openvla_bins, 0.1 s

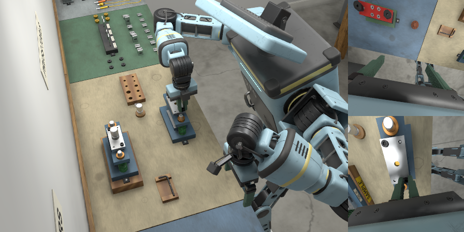R 33 -33 1486, 4 69 72, 93 -30 23, 12. L 171 183 1005, 4 69 72, -30 -68 67, 110. Base. Camera 2060, -4 -69 -72

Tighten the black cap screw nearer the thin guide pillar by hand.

128 128 128 130 156 158 0 128 128 128 128 128 128 255 128 128 128
